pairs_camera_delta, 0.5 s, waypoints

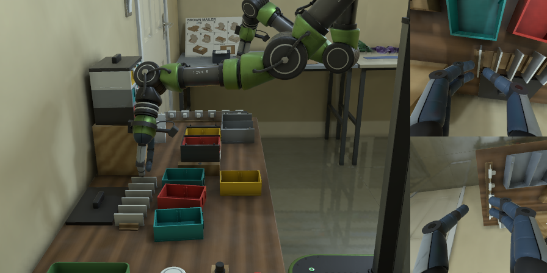R 130 -279 1674, -22 91 35, -7 34 -94, 36, tips 0 -27 145, 12 26 147, -12 26 147. L -163 84 1164, -9 90 42, -6 41 -91, 14, tips 0 16 145, 12 -15 146, -12 -15 146. Base. Camera 542, -3 -94 -35

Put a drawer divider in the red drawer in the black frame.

R: position x=+0 y=+1 z=+0 grip=-1 thumb thumb_x=+0 thumb_y=+1 thumb_z=+0 index index_x=+0 index_y=+0 index_z=+0 middle middle_x=+0 middle_y=+0 middle_z=+0 | L: position x=+0 y=+22 z=+9 grip=+1 thumb thumb_x=+0 thumb_y=+0 thumb_z=+0 index index_x=+0 index_y=+0 index_z=+0 middle middle_x=+0 middle_y=-1 middle_z=+0 | base forward=+0 left=+0 turn_left=+0.0
